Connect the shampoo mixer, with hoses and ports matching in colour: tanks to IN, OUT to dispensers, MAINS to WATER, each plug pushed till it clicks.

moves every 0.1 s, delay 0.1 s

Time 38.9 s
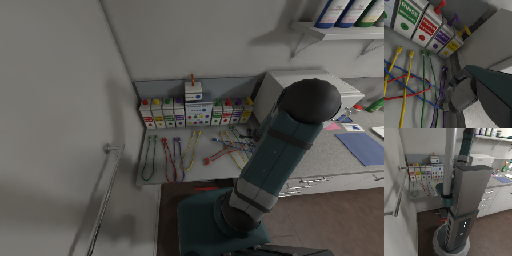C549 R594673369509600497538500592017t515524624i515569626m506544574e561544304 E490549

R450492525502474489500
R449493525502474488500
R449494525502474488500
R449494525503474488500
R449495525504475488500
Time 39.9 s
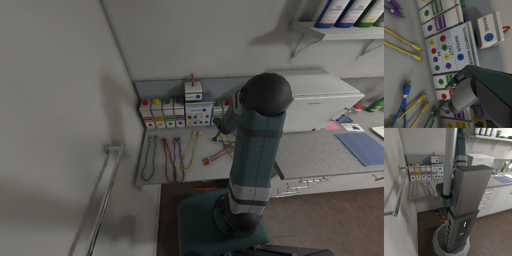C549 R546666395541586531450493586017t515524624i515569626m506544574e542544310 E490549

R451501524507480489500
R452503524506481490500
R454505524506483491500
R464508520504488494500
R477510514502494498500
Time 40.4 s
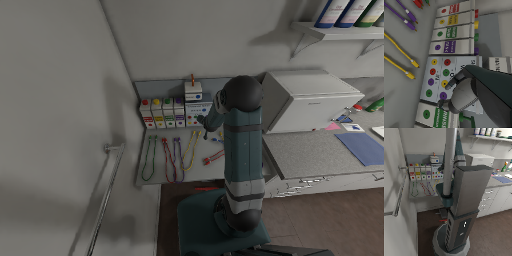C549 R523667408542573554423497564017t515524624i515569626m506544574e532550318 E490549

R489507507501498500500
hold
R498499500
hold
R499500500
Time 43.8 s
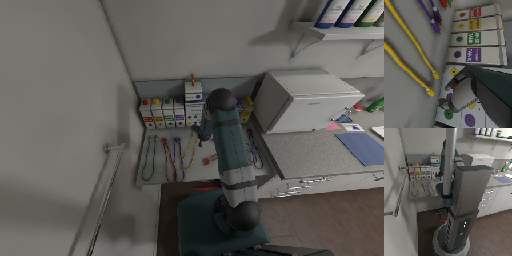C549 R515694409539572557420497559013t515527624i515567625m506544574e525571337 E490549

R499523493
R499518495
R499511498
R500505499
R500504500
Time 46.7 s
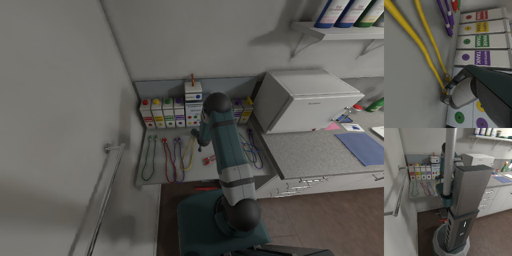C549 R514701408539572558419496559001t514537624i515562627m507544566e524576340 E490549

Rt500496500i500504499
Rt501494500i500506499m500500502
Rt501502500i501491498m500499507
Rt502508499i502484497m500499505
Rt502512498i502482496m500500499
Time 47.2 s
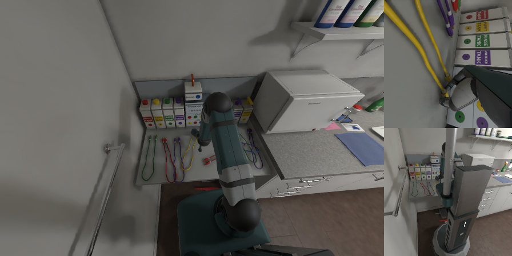C549 R515701407539572557419497559005t514532624i515562626m507543571e524576340 E490549

Rt502511497m500500497
Ri502489497m500500497
Rm500500497
hold
Rt502512497i502488496m500500497
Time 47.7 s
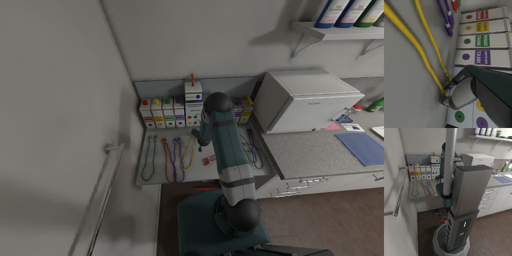C549 R515701407539572557419497559003t514533624i516559626m507543568e524576340 E490549

Rt502514496i502486495m500500497
Rt502516495i503484494
Rt502519494i503482493m500501498
Rt502517494i502484494m500501498
Rt502518493i502482493
Rt503516495i503485495
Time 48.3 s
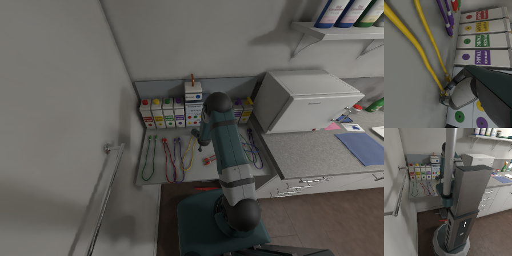C549 R515701407539572557419497559003t514533624i516559626m507544564e524576340 E490549

R499500500
R496500500500499500500t502515495
R490500500500498500500t502519494i503482493
R484500500500497500500t502521492i503478491
R479500499500496500500t503524490i504476489
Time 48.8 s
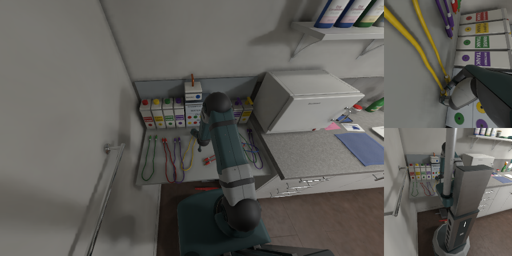C549 R513700407538572558419497558003t515534624i517559626m507545563e523576340 E490549

R476500499500495500500t502517494i502482493m500501499
R475500499500495500500t502515495i503485494
R475500498500495500500
R477500498500496500500
R480500499500496500500
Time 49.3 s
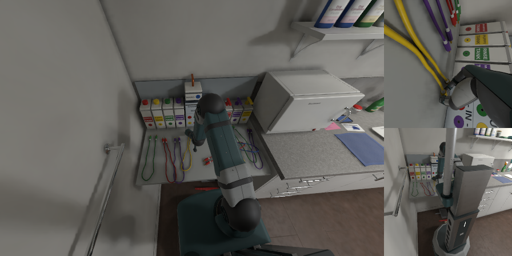C549 R501700407534572561414497551003t515534624i516559626m507546562e517576338 E490549

R487501499
R494501499
hold
Rm500500501
Rt501516495i502483494
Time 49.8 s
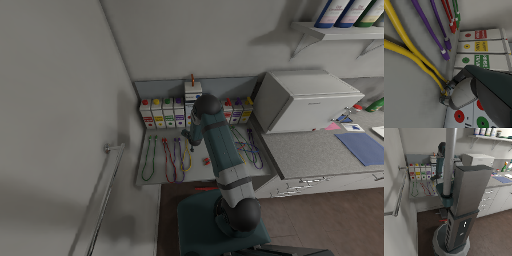C549 R495700406531572562412497548003t515534624i516559626m507546562e514577338 E490549

Rt502520493i503480492
R499500500500500500500t502518494i503481493
Rt502515495i503484494
hold
hold
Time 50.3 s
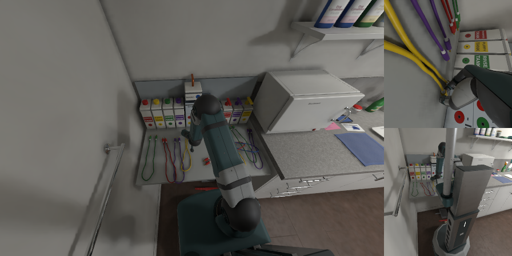C549 R495701406531572562412497548003t515534624i516559626m507546563e514577338 E490549

Rt502514496i502485495
Rt501507498i501493498
Rt500499500i500501500
Rt500498500i500502500
Rt500496500i500504500
Rt500494500i499507500m500499503
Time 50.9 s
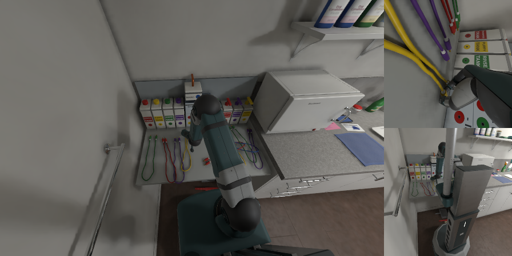C549 R495700406531572562412497548006t514532624i516561626m507546563e514577338 E490549

Rt501494500i499507499
Rt501497500i499506499m499498507
Rm499499503
Rm500498505
Ri500498500m500499504
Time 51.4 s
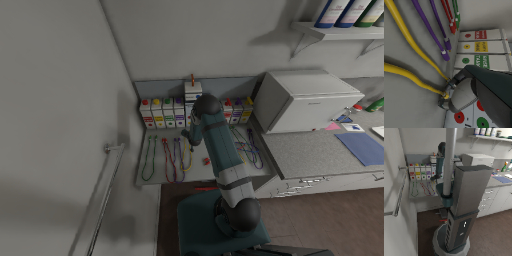C549 R495700406531572562412497548014t514526624i515569625m506544569e514577338 E490549

R500498499
R499495498
R497488496500499500500t501501500m500501502
R496481494t500501500
R495475492500499500500
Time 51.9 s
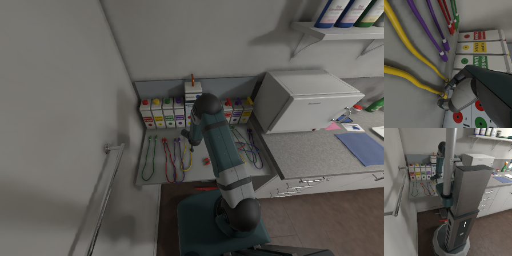C549 R495698405531572562412497547013t515526624i515567625m506542572e514575336 E490549

R494473491500498500500
R494475492
R495479494500499500500
R497487496
R499494498
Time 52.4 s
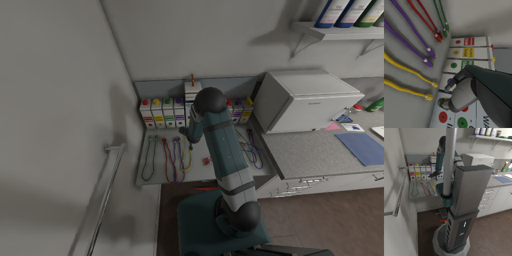C549 R492685401529572563411496545012t515527624i515567625m506543574e515563328 E490549

R500499500500500500500
hold
hold
R500499500
R497496500500499500500
R491493500500498500500
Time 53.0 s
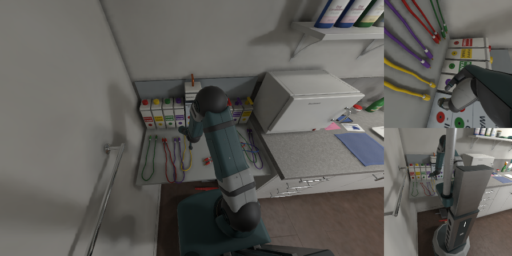C549 R492684401529572563411496545012t515527624i515567625m506543574e515563328 E490549

R476491500500496500500
R462492500500493500500
R454495501500492500500
R451498501500492500500
R450499500500492500500
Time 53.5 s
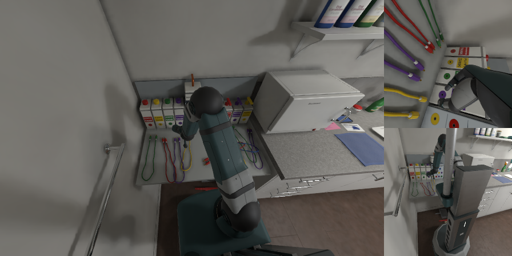C549 R475681401522572566407497536012t515527624i515567625m506543574e509562325 E490549

R450500500500492500500
R450502500500492500500
R450504500500492500500
R450505499500493500500
R450505499500493501500
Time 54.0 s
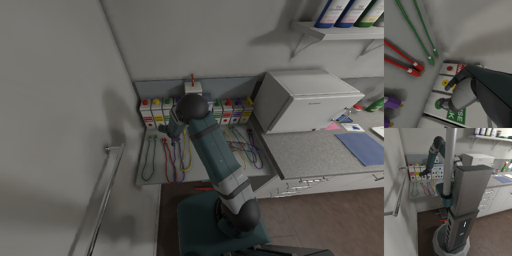C549 R452682402514572568403497523012t515527624i515567625m506543574e500567324 E490549

R451507499500493501500
R455509500500494500500
R468509499500496500500
R483507499
R494504498501499501500
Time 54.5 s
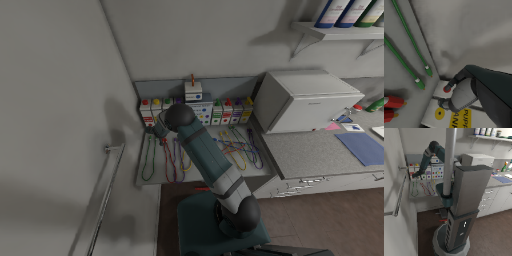C549 R430685402507572569401497513012t515527624i515567625m506543574e491576324 E490549

hold
R499500499500500500500
hold
hold
hold
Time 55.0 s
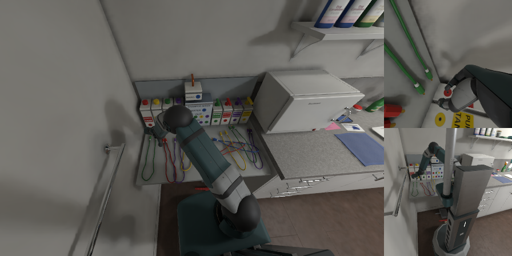C549 R428686402506572569401497512012t515527624i515567625m506543574e490577324 E490549

hold
R501501499
R502504497
R502506495
R503509493500499500500
R503513491
R504516490
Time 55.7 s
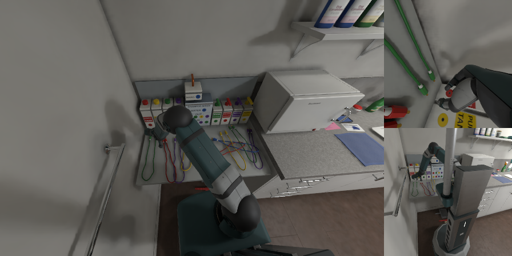C549 R429689400506572569401497512012t515527624i515567625m506543574e489578324 E490549

R504518491
R503521492
R502522494
R501518496
R500512498
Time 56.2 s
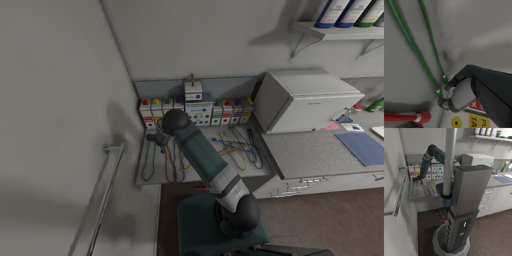C549 R431699396505572569401497511012t515527624i515567625m506543574e487583325 E490549

R500506499
R500504500500500500500i500499500
Rt503504500i500496500
hold
hold
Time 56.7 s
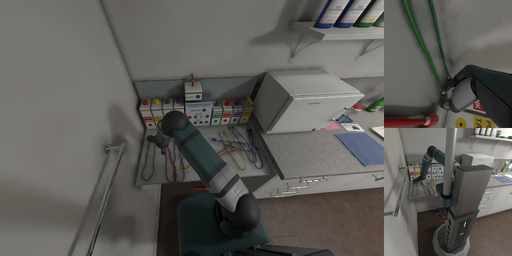C549 R430701395505572570401496511010t512529624i515566625m506543574e486585326 E490549

Rt503504500i501495500
Rt503504500i501494500
Rt503504500
Rt502504500i501493499
Rt502504500i501492499
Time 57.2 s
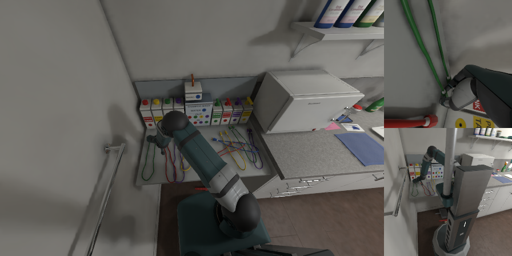C549 R430701395504572570401496511006t513532624i515564626m506543574e486585326 E490549

Rt502504500
Rt502500500
Rt503510497i502486496m500500499
Rt504522492i504475490m500500497
Rt505530486i506468484
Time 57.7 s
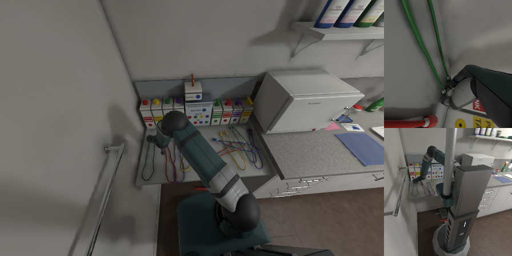C549 R430701395504571570401495511002t514535624i515562626m506543573e486585326 E490549

Rt505528487m500500497
Rt505528487i507468484m500500497
Rt504527488m500500497
Rm500500497
hold
Rm500500497
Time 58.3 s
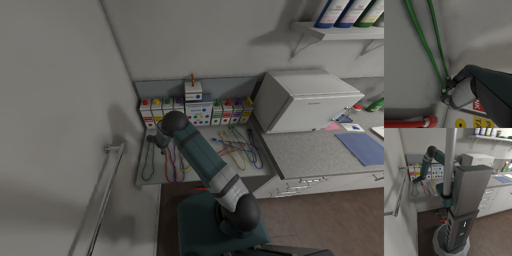C549 R430701395504571570401495511000t514537623i515561626m507544567e486585326 E490549

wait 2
R502503500m500501497
R503501500
R505493501
R510483502500501498500
R523474505501501496500t504525489i506470486
R536471507502501493500t502517494i504477491m500501499
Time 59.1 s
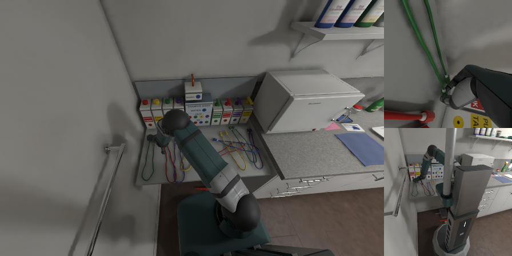C549 R432698395506572569401497511001t514537623i515561626m507545563e488582325 E490549

R545475509503500490500t502511496i503483494
R549481510503499488500t502515495i504480493
R551486511503499487500t502519493i504477491
R553489512502499486500t503522491i504475489
R554491512502498485500t503521492i504477490
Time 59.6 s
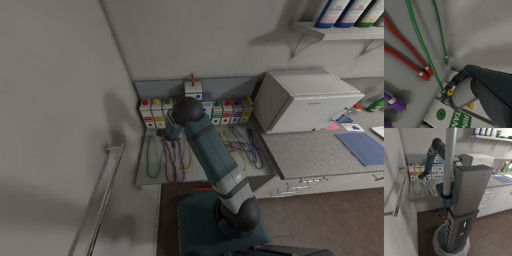C549 R454686400517566573401513511002t514535624i516560626m507546562e499569324 E490549

R554493512502498485500t503522491i504475489
R554495513501498486500t504525490i505473488
R555497513501498486500t503524491i504474489
R555499512500498486500t504525490i502473487
R554500512499498486500t505523491i503474489
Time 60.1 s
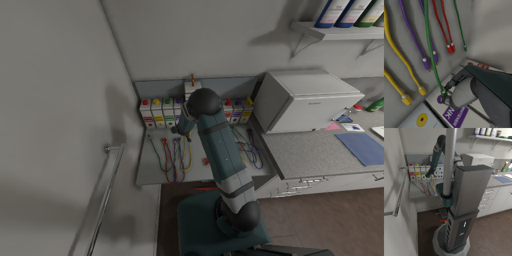C549 R482683406530557576408538508001t513536624i517560626m507546562e511563326 E490549

R554501513499498487500t505524490i503472487
R555503514498498487500t506527488i506470486
R555505514498498488500t504525490i505472488
R554507514498499489500t504521491i504475489
R553511515497499490500t503520492i504477490
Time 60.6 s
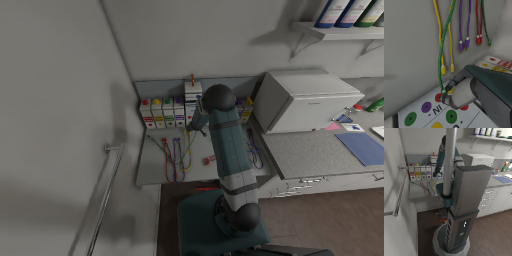C549 R509683413540551577419558503001t514536624i516560626m507546562e522562330 E490549

R549515515497500491500t503517494i504479492
R536517513498501495500t503519493i504478491
R521516509499502498500t503522491i504475489
R510510505t502515495i502482493
Rt502513496i503484494
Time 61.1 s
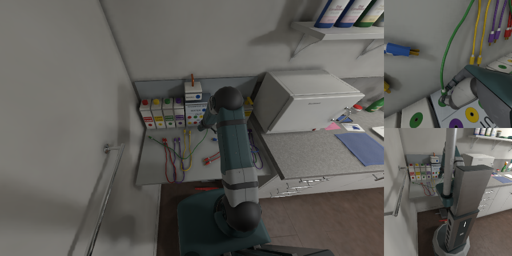C549 R529691419546549574426568501002t514536624i516560626m507546562e530569336 E490549

Ri502484494
hold
hold
hold
hold
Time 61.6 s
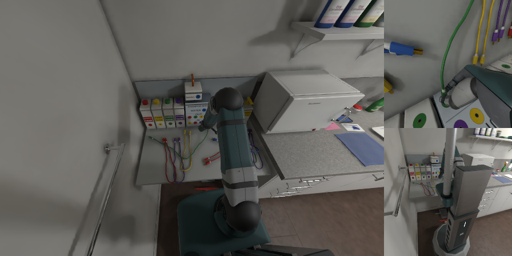C549 R530692420546548574426568502003t515535624i515560626m507546562e531569337 E490549

hold
hold
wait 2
R499500501501499499500t500514495
R499500501501498499500
R500500501500498499500
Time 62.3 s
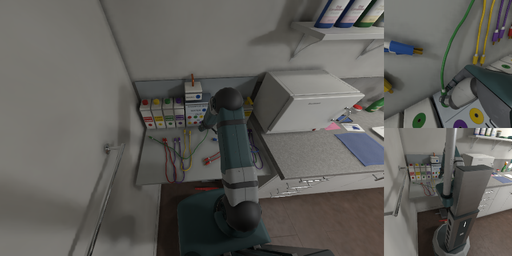C549 R530692420546548575427568502003t515535624i515560626m507546562e531569337 E490549

R500499500500499499500
R500499501500499499500
R500500501500498499500
R500500501
R500500501500499499500
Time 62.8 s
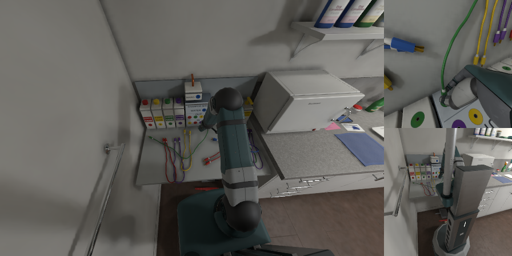C549 R530691421545547576428570500003t515535624i515560626m507546562e531570337 E490549

hold
R500500501
R499500502
R499501503
R499501504t499514495
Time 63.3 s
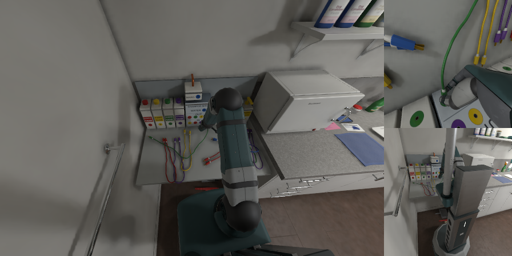C549 R530691421545546577429570499003t515535624i515560626m507546562e531570337 E490549

R500501504
R500500504
R499499504
R499499503
Rt500517494i503481493
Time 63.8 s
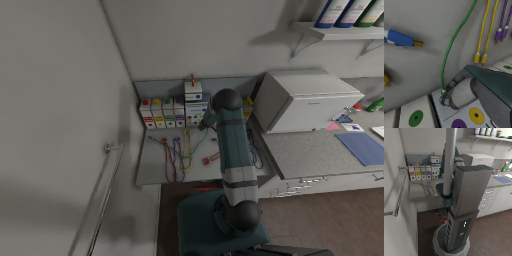C549 R530692423545547576429570499003t514535624i516560626m507546562e531571338 E490549

Rt500520493i504479492m500499501
Rt501523491i505476490
Rt501526490i505473488
Rt502529488i506470486
Rt502530487i506469485
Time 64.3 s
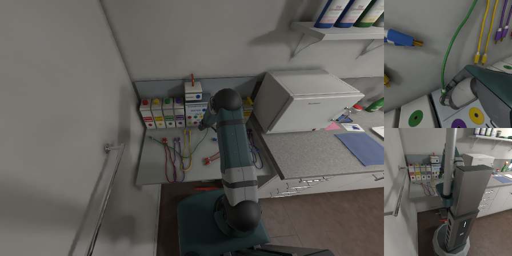C549 R530692423545547576429570499001t514535624i516560626m507545563e531571338 E490549

hold
Rt502532485i507466482
R500499504t503535482i507464479
R500499507i507463479
R500499509
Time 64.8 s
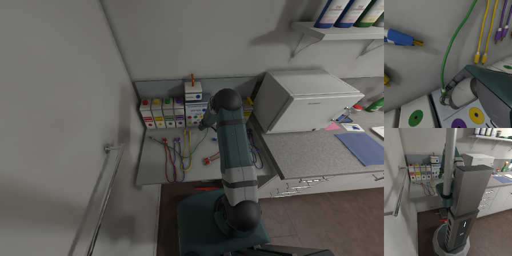C549 R530692424545547576429570499001t514536624i516560626m507545563e531571338 E490549

R501498511t503535482
R501498510
R500498511
R500498514
R501497515t506535482
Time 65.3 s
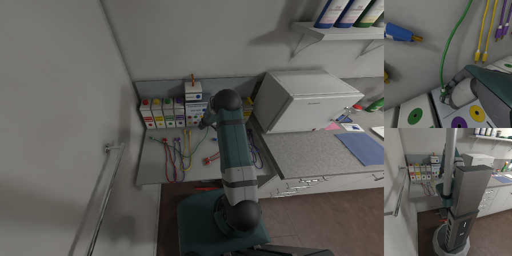C549 R530691426545547576429570498001t515536624i517560626m507545563e531572340 E490549

hold
hold
R501499505
R500501501
R500501500
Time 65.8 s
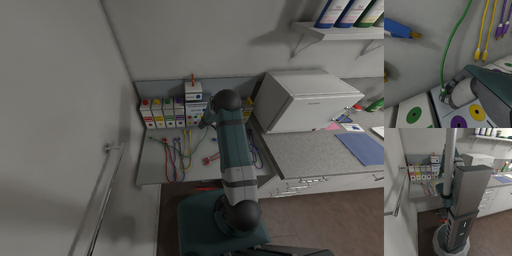C549 R530691426545547576429570499001t516536624i517560626m507545563e531572339 E490549

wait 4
R501500501t503519493i503480492
R501500500t500501500i500499500
Rt500498500i500502500
Rt500496500i499504500
Rt500492500i499506499m500500502
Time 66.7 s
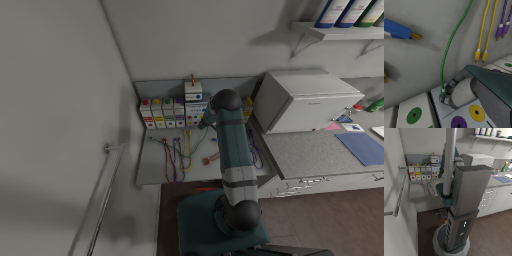C549 R530691426545546577429570499003t515535624i516562626m507545563e531572339 E490549

R499499499t500492500m500499506
R492495495500499500500t500495500i499502499
R483491490501499502500m499500506
R471489484502501506500i500499500m499500506
R461488481503505511500
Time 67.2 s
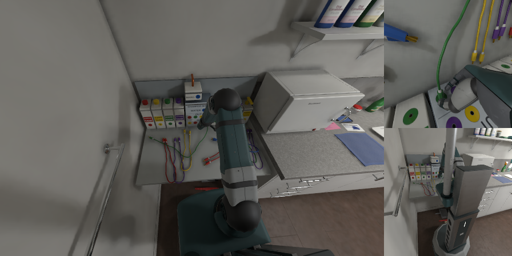C549 R526690424543547577428569499013t515527624i515567625m507544569e529570337 E490549

R455489479504508516500
R453491479504511519500m500500502
R453493479503512522500
R453494479503512524500
R452495479502512525500
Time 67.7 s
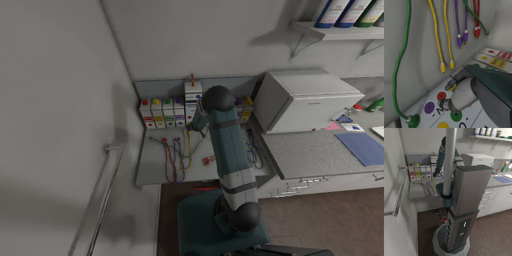C549 R505685413541554573412546515013t515527624i515567625m506543574e520564331 E490549

R453497480501511526500
R453500480500511526500
R456502481499509524500
R466505485499505517500
R478507490499501509500
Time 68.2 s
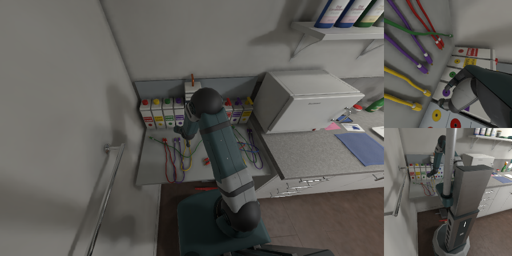C549 R481684402527569567406504534013t515527624i516567625m506543574e511564327 E490549

R489505495
R496502498500500501500
hold
hold
hold
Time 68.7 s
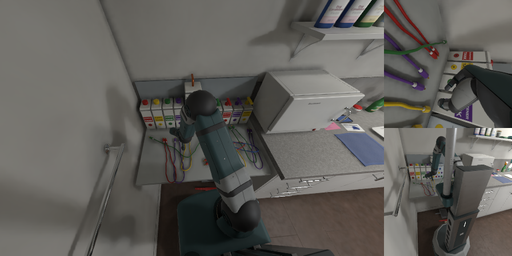C549 R475686400522572566406496535013t515527624i516567625m506543574e508566327 E490549

Rt500499500i499501500
R500501499
R500503496i500501500
R500506493500499500500
R501510490
R501513489
R501516489500499500500
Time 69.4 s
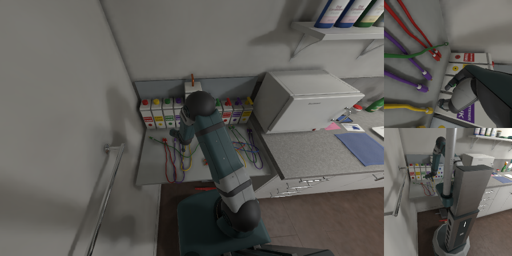C549 R475690397521572566406496534014t515526624i516568625m506543574e506568328 E490549

R501519489
R501521490500499500500
R500522492
R500517496
R500512498
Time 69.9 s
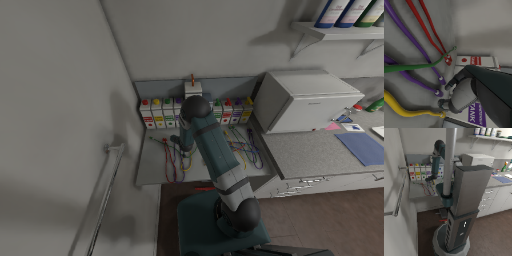C549 R476700392520572567406496533014t515526624i516568625m506543574e503575332 E490549

R500507499
Rt500504500i500496500
hold
Rt501504500i501496500
Rt502504500i501496500
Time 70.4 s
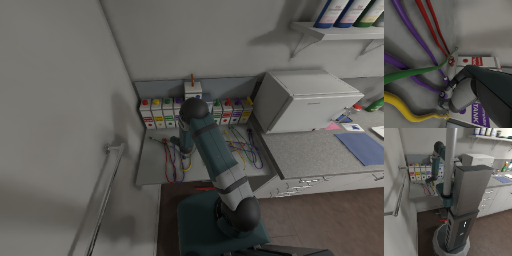C549 R475701392519572567406495533010t513528624i515565625m506543574e503576332 E490549

hold
Rt503504500
Rt503505499i501494498
Rt504516495i503483494m500500497
Rt505526490i505473489
